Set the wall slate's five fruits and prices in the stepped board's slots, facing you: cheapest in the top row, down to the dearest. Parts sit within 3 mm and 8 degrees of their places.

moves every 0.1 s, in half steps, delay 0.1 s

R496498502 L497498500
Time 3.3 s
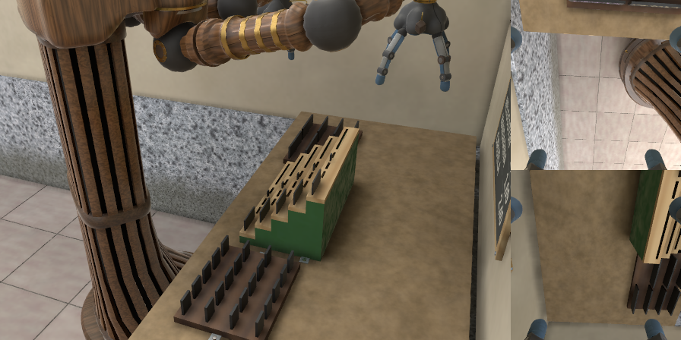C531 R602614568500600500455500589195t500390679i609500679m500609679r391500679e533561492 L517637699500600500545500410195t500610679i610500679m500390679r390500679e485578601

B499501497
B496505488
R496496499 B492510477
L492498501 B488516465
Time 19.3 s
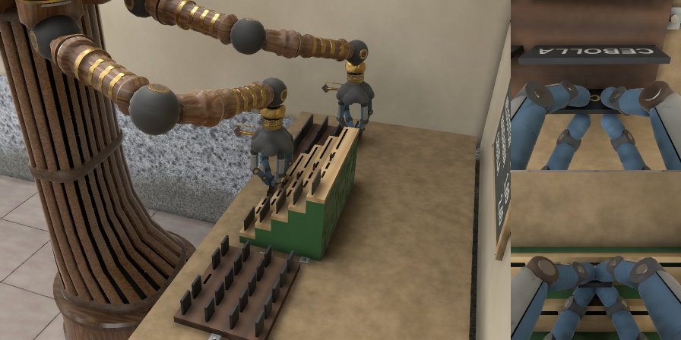C531 R510702579500600500592500539009t500485678i513498677m498514678r486502678e442609503 L589705672506600497461505592020t500520679i520500679m500480679r480500679e492608634

R499498502t500498499i502501499m501502499r498499499 Lt500497500i497500500m500503500r503500500
Rt500497500i503501500m501503500r498499500 Lt500493496i490500495m500510495r510500495
Rt500493500i508502500m502507500r493498500 L496500502t500486491i479500487m500521487r521500487
R499496502t500492501i510502502m502508501r492498501 Lt500485491i478500486m500522486r522500486
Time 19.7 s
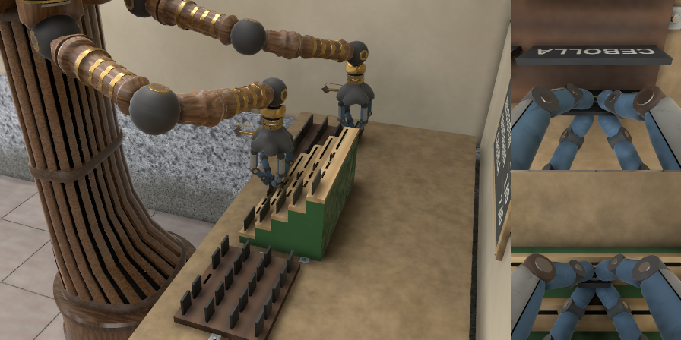C531 R510702579500600500592500539015t500482678i516499677m499517677r483501677e442609503 L589706672506600497461505592011t500515678i515500678m499484678r484499678e492608634

R499488502t500495501i507501502m501506501r494499501 L499498502t500484491i479499487m502523486r523502486
R497478503 L499496502t500482489i476497484m502526483r526503483
R494462498m500501501e503480500 L499488502m503526482r526503482
R491446492e498468493 L497478500i478497485m503525483r525504483
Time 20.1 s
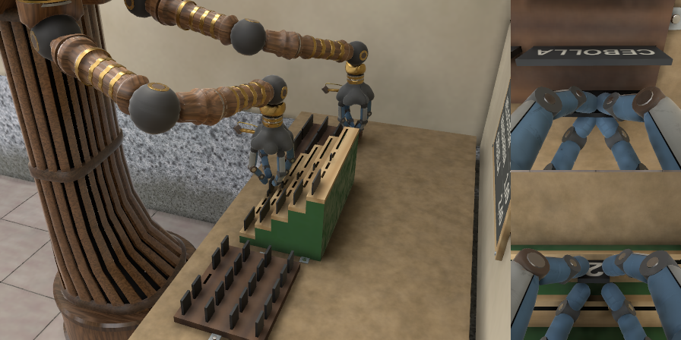C531 R510699579500600500592500539027t500476679i524500679m500523678r477500678e442606502 L589706672506600498461505592006t500513677i512502676m498487677r487498677e492607634

R480436474e483464480 L497464500t500484490i480497486m503523484r523504484
R464436453e459462459 L496450499t500485490i481496487m503522485r522504485
R456446429 L484444494
R455460415 L463452481t500486491i482496488m503521486r521505486e479472469
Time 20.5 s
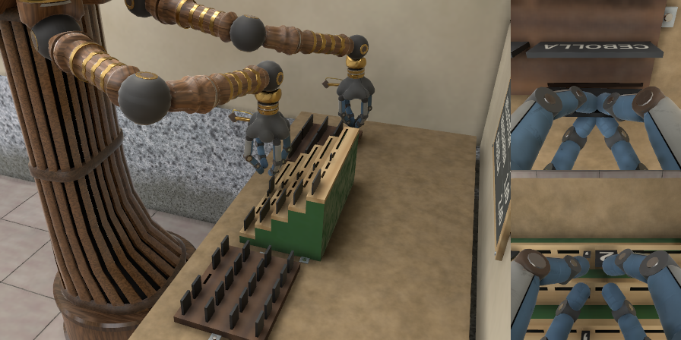C531 R504686572500600500592500539028t500476679i524500679m500524679r477500678e433598494 L589698672507600497461505592006t500513677i512502676m499487677r487498677e490603631

R460474403500500503500 L444458467
R466486399 L428466455i482495488r521506486
R473494397e429492462 L419472447
R482498396e435490467 L418476442
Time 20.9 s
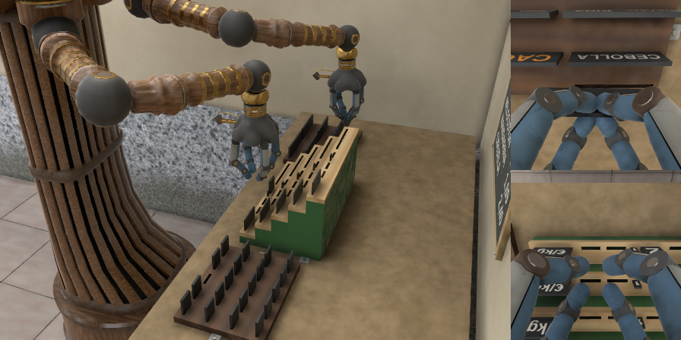C531 R496681550500600500592500539028t500476679i524500679m500524679r477500678e415595483 L576689664507600497461505592006t500513677i512502676m499487677r487498677e478596617

R490504396e441496473 L419482440
R495508397e448508478 L418488439
R502506395498500499500e458506484 L421484436502500504500i482494489m504521487r521507486
R505512398e465508488 L422490434
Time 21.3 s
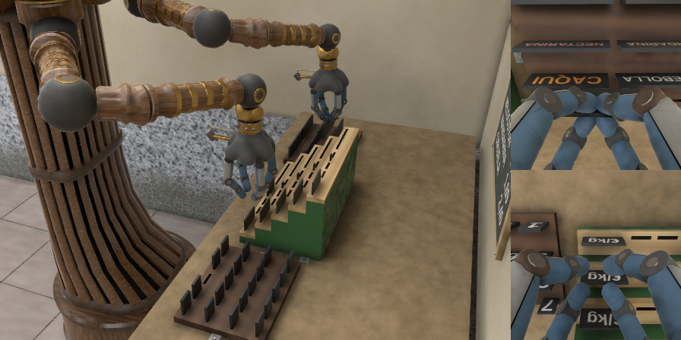C531 R494682527499600501592500539028t500476679i524500679m500524679r477500678e402595478 L558685650507600497461505592006t500513677i512502676m499487677r487498677e460592604

R510514397e475506492 L425494431
R514516398e486508495 L427496428500500503500
R520518401e497516500 L429498427t499486491i482493488r521508486
R525518402e506518502 L431500424500500503500
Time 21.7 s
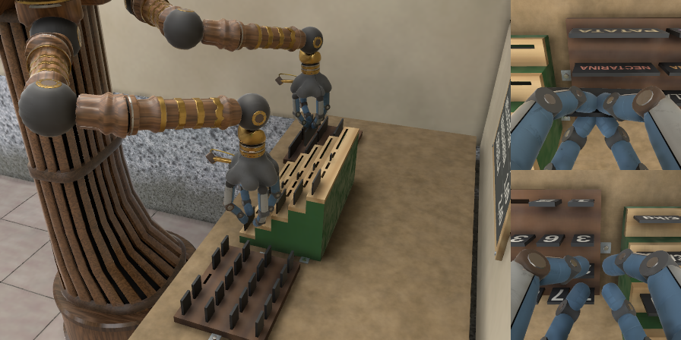C531 R497687504499600501592500539028t500476679i524500679m500524679r477500678e398597476 L542684635506600498461504592006t500513677i512502676m499487677r487498677e442590594

R527524402e516520506 L434506424t499486491i483493489m505520487r520509487
R532530406e526524510 L437514421500500503500
R535528411 L444516419
R536534420 L448530423e445516487
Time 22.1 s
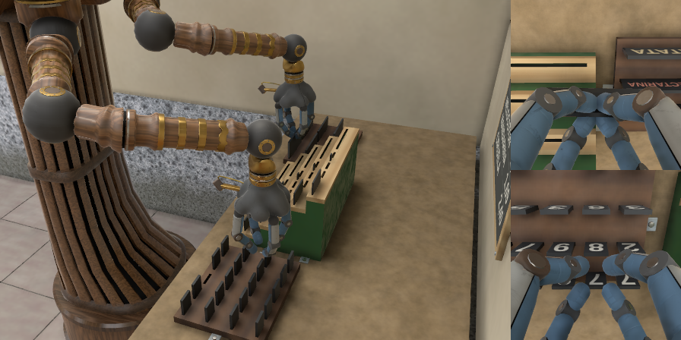C531 R503692482499600501592500540028t500476679i524500679m500524679r477500678e402601478 L527686617505600499461503592007t500513677i512502676m499487677r487499677e425591589

R530538438 L459538438
R518542468 L474542456499500502500t499486491i483492489r520510486
R508540488 L486538477
R503532500 L494528492
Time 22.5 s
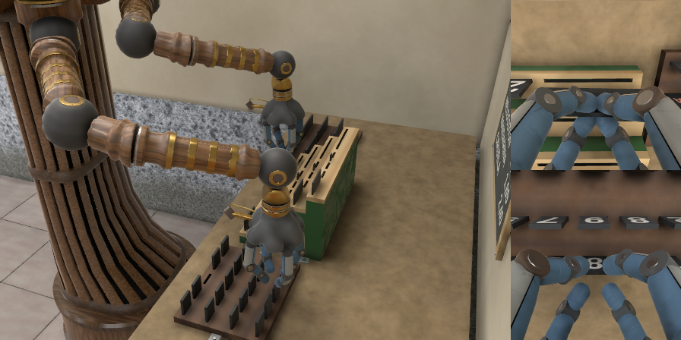C531 R508701470499600501592500539028t500476679i524500679m500524679r477500678e407607481 L520695605504600499461502592007t500513677i512501676m499487677r487499677e418596588

R500518503 L497518500
hold
Lt499485491i483491489m506520487r520511486
hold
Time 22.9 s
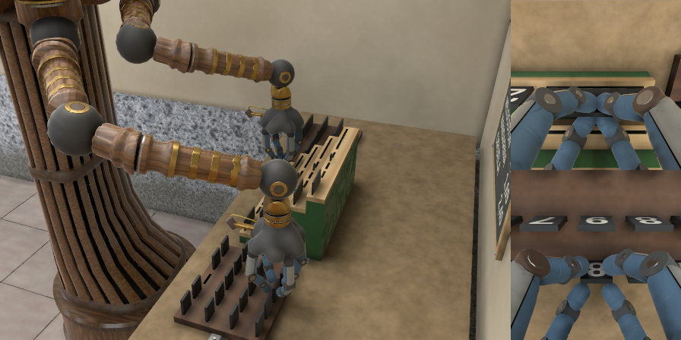C531 R508705469500600500592500539028t500476679i524500679m500524679r477500678e407609481 L519698604504600499461503592007t500513677i512501676m499487677r487499677e418597588

hold
L499498502
Lt499486491i484490489r520512486
R499496504
hold
Lt499486491i484490490m507519487r520513487
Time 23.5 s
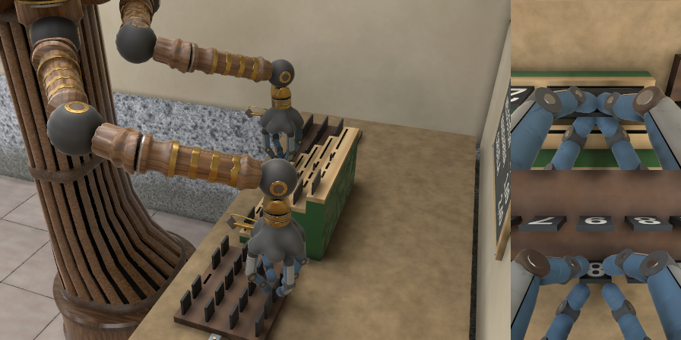C531 R508705470500600500592500539028t500476679i524500679m500524679r477500678e407609481 L519698604504600498461503592007t500513677i512501676m499487677r487499677e418597588

Lt499485491m507520487
Lt499485491i484489490r520513486
Lt499485491
L499500504t499486491
L500504506t499486491m507519488
L500508506t499486491r519513487
L499508504t499486491i485488490e511504502
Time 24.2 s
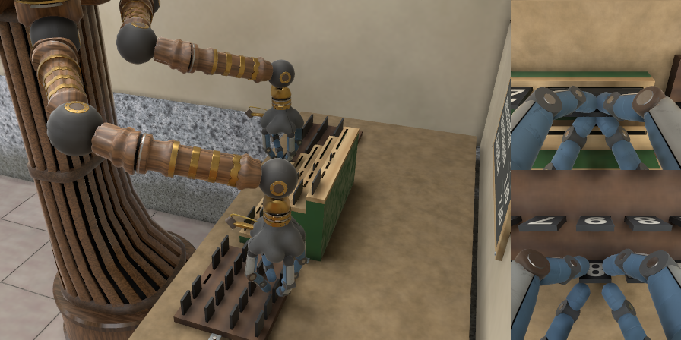C531 R508705470500600500592500539028t500476679i524500679m500524679r477500678e407609481 L520699604504600498461503592007t500513677i512501676m499487677r487499677e418598588

L497508503t498486491m508519488e504504501
L499508502t498486491m508519487e504506501
L499510502t498486491i484488490r520513486
L500508503t498485491
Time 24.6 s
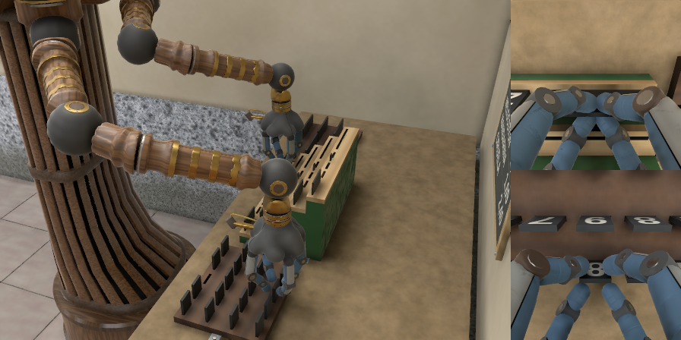C531 R508705470500600500592500539028t500476679i524500679m500524679r477500678e407609481 L520702604504600498461503592007t500513677i512501676m499487677r487499677e419599589

L500504503t498485491m508520487
Lt498485491
Lt498485491
Lt498485491
Rt500503500i497500500m500497500r502500500 Lt499489493i488496493m504515491r515505490
R499500504t500505500i495500500m500495500r504500500 L497498503t500496498i496497498m502505497r505504497
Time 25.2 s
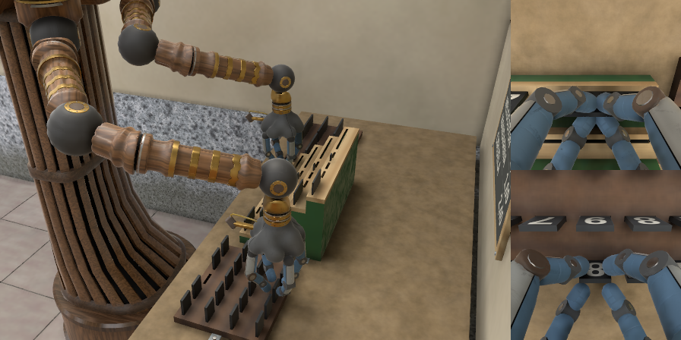C531 R508705470500600500592500539028t500476679i524500679m500524679r477500678e407609481 L520702604504600498461503592007t500513677i512501676m499487677r487499677e419599589

R499504504i495500500m500495500 Lt500501500i501500500m500499500r499500500
Rt500505500i494500500m500495500r504500500 Lt500501500m500499500
R499500502t500505500i494500500m500495500r504500500 Lt500502500i502499500m501498500r499501500
R499500502r504500500 L499498502t500502500i503499500m501498500r498501500
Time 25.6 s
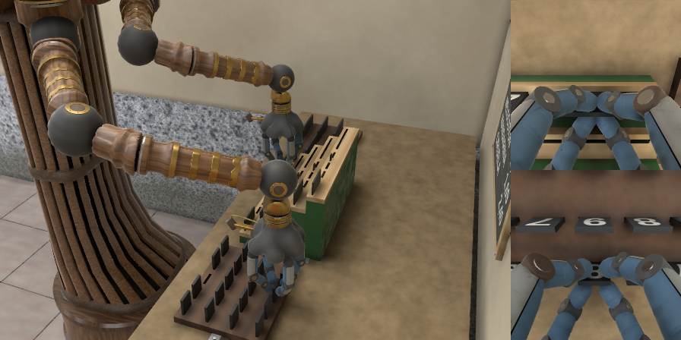C531 R509706470500600500592500539017t500482679i518500679m500519679r481500679e408609481 L520702604504600498461503592010t500515678i513502677m498485677r485498677e419599589

Rt500504498i493500497m500493497r505500498 Lt500506500i507499500m501494500r494501500
Rt500511493i483500489m500482489r516500490 L500496503t500508501i509498502m502492501r492502501
Rt500515490i476500484m500476484r523500485 L500494503r492502501
R499496502t500512493i482502488m502482488r518499489 L497484503t500503501r496501501
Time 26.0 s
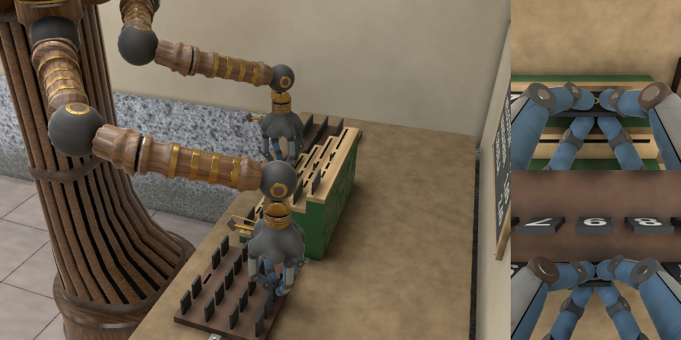C531 R509706470500600500592500539008t500486677i513498677m498513677r485501677e408610481 L520702604504600498461503592023t500522678i520501677m499479677r479499678e419599589

R499492502t500511493m503483489r517497490 L499472504
R497480503t500513492i481503488m503481488r519497488 L507464517r500500501
R497470503i481504487m504480487e501484498 L518462534e526482507
R499456504i480504487r520496487e504478498 L534466559e546484511
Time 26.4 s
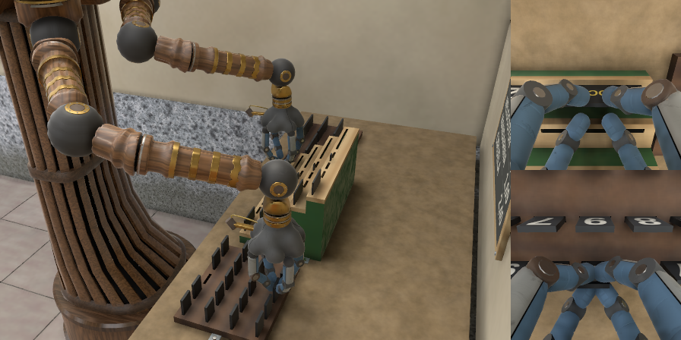C531 R508704470500600500592500539006t500487677i512498677m498513677r486502676e407607480 L521696606504600498461503592028t500524679i523500678m500476678r476500679e421595589

R496446507e500474497 L548474579m500500501e563492513
R486442525e488472492 L553484591500500497500e571500517
R475448544e478476489 L555492596e575508523
R463456566i481505487r520495487e471476488 L555498596500500497500e578510526
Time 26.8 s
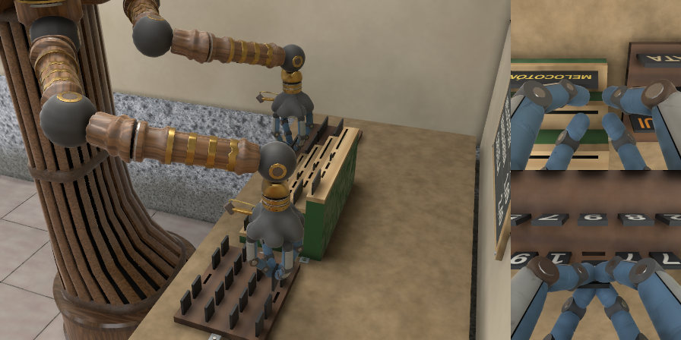C531 R507693473500600500592500539006t500487677i512498677m498513677r486501676e403600478 L532691623505600498461503592028t500524679i523500678m500476679r476500679e435594592

R454464582e468480488 L555506596498500496500e580512530
R457472592e475486492 L553520589e577522533
R460478598m505480487r520494488e486490495 L546532578e569532534
R466484600e496494499 L529544552e549534527
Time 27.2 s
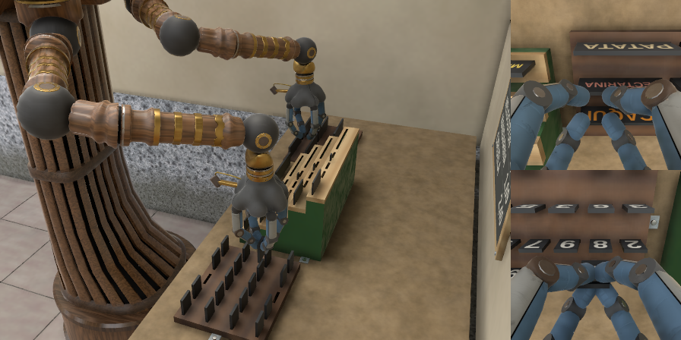C531 R498686491500600499592500539006t500487677i512498677m498513677r486501676e396596476 L544694642506600497461505592028t500524679i523500678m500476679r476500679e452598599

R470488601e504496501 L512548526
R473492604t499514491i481506488m506480487r520493487 L502540507
R479496606 L497528503
R486498607e538506512 L497514503
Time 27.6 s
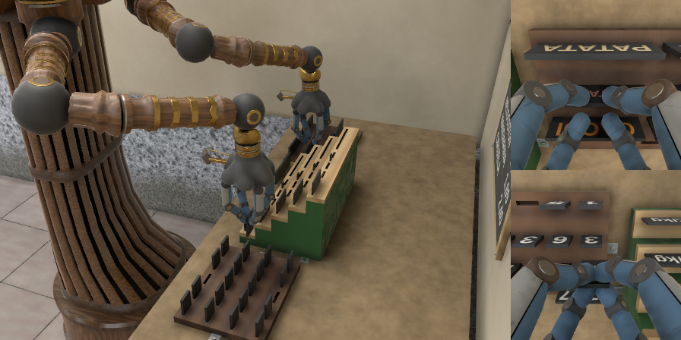C531 R492684513500600499592500539006t500487677i512498677m498513677r486501676e397595476 L547703647506600497461505592028t500524679i523500678m500476679r476500679e455604601

R493502608i481507488r519492488e548504515 L499504502
R500504609
R506508606
R514512603i482507488m507481487r519491487
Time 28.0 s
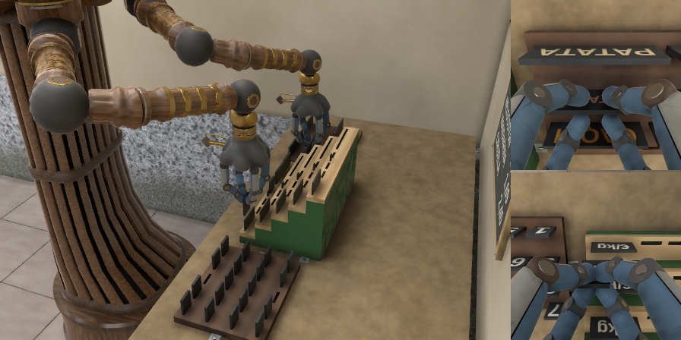C531 R492685536500600499592500539006t500487677i512498677m498513677r486501676e408597480 L547705648506600498461505592028t500524679i523500678m500476679r476500679e455604601

R524518600e576524537
R535524594e581522544
R540530585e578522547
R536532566e561526540
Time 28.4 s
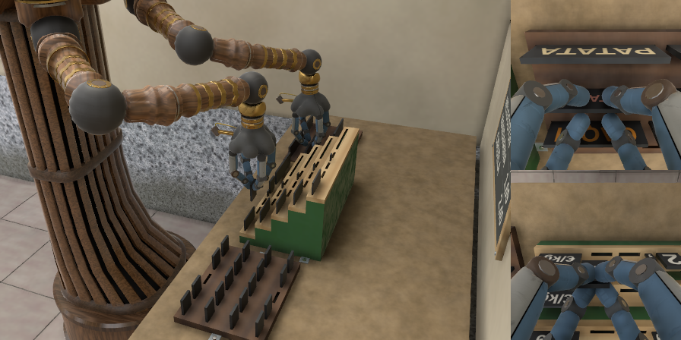C531 R498690556499600500592501539006t500487677i512498677m499513677r486501676e425601489 L547705647507600498461505592028t500524679i523500678m500476679r476500679e455604601

R528530543t499514491i481508488r519490487
R514528523
R503522508
R500512503
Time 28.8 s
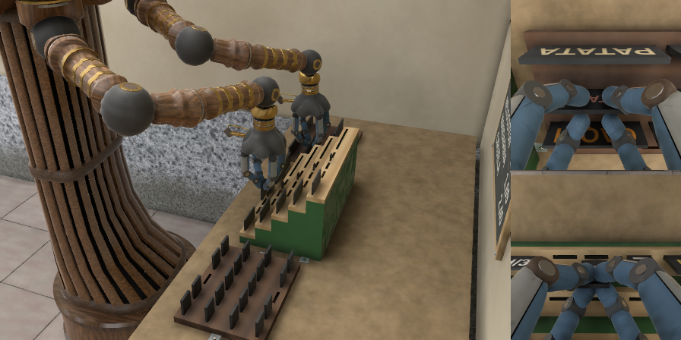C531 R504697564499600500592501539006t500487677i512498677m499513677r486501676e431606493 L547705647507600498461505592028t500524679i523500678m500476679r476500679e455604601

Rt499514491i481509488m508481488r519489487
hold
hold
hold
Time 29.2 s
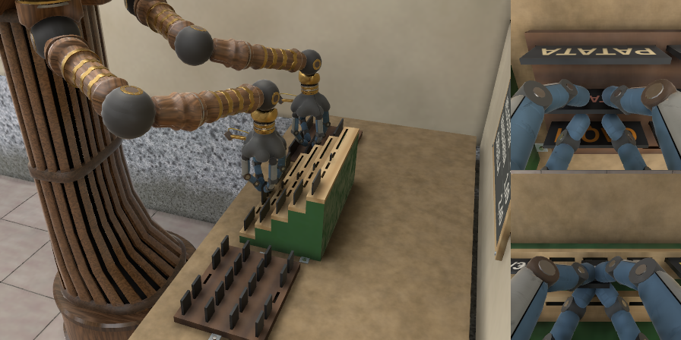C531 R504698564500600500592500539006t500487677i512499677m499513677r486501676e431606493 L547705647506600498461505592028t500524679i523500678m500476679r476500679e455604601

R499500504497502500500
R502504507496504502500t499514491i482510488m509481488r519488487
R502508507
R499510504
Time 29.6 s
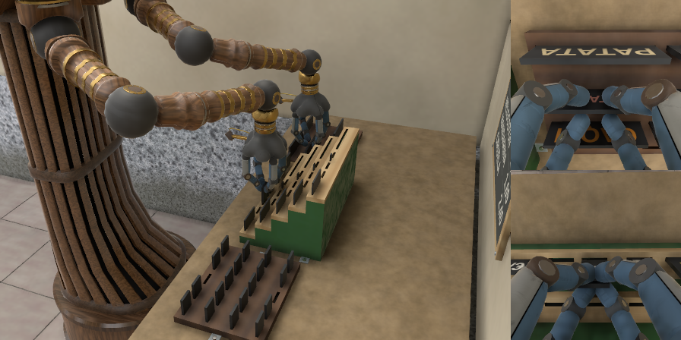C531 R504699565499600498593502538006t500487677i512499677m499513677r486501676e433606495 L547705647506600498461505592028t500524679i523500678m500476679r476500679e455604601

R497510503
R497508503
R497508503t499514491i482511488m510481488r519487487
R497508503
